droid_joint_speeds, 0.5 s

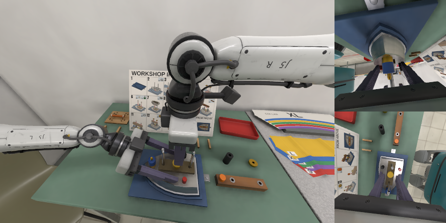R joints 110 15 -89 108 -69 90 3, 334 -2 143, 0 -1 -100, -100 -1 0, 39. L joints 84 62 -103 130 -58 24 -54, 333 10 74, 1 -89 -46, 100 1 1, 78. Torso joints 264. Base. Camera 154 11 444, 77 9 -63, 12 -99 0

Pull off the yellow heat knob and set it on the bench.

[-0.08, -0.02, -0.08, 0.05, -0.11, -0.08, 0.04, 0.70, 0.00, 0.00, 0.00, 0.00, 0.00, 0.00, 0.00, 0.39, 0.000, 0.000, 0.000, 0.000]
